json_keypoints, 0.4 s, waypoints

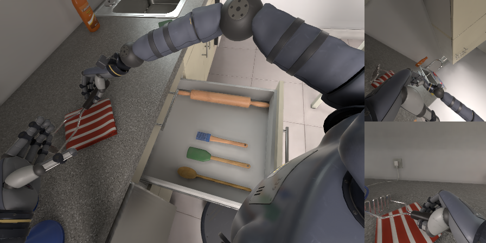R 687 192 417, -5 67 -74, 89 36 27, 19, tips 16 26 124, 21 57 125, 4 62 126, -12 59 121, -28 64 109. L 456 277 565, 20 -98 1, -98 -20 -4, 96, tips 15 12 123, 21 -106 124, 4 -106 125, -13 -107 122, -28 -104 102. Camera 150 148 839, 47 -24 -85, -64 -76 -13
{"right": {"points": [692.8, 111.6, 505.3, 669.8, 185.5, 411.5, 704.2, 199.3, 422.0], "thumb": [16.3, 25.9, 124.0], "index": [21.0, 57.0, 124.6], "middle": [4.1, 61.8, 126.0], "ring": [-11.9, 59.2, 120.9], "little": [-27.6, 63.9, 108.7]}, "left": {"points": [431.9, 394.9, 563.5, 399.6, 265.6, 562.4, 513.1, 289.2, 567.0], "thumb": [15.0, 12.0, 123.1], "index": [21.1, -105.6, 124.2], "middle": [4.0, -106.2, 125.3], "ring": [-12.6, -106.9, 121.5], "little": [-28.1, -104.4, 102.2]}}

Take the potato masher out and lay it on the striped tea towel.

{"right": {"points": [693.0, 112.3, 500.5, 676.8, 188.5, 408.5, 697.8, 197.0, 414.9], "thumb": [19.6, 50.5, 115.9], "index": [19.9, 46.9, 120.9], "middle": [5.0, 51.8, 120.8], "ring": [-11.6, 58.6, 120.8], "little": [-27.3, 63.5, 108.7]}}
